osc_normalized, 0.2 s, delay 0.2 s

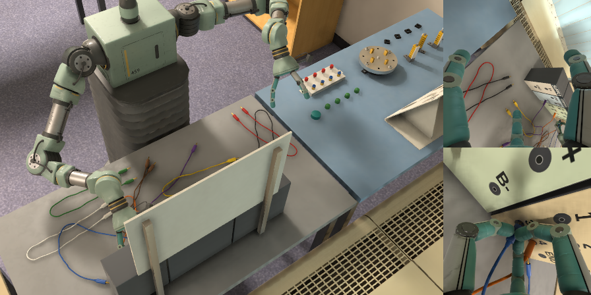R 644 -337 914, 85 -2 -53, 24 -88 42, 6, tips 0 -14 133, 4 2 129, -12 9 134. L 509 380 1099, 73 -9 -67, 67 -7 74, 142, tips 0 82 147, 71 -41 147, -71 -41 147. Base. Camera 1300 -538 2317, -49 37 -79, 57 82 3

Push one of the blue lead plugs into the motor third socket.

[-0.045, 0.004, 0.003, 0.000, 0.000, 0.000, 0.64, 0.000, -0.027, 0.000, 0.024, 0.011, 0.000, -0.032, 0.017, 0.001, -0.002, 0.000, 0.001, 0.000, 0.000, 0.000, -1.00, 0.000, 0.000, 0.000, 0.000, 0.000, 0.000, 0.000, 0.000, 0.000, 0.000, 0.000, 0.000]
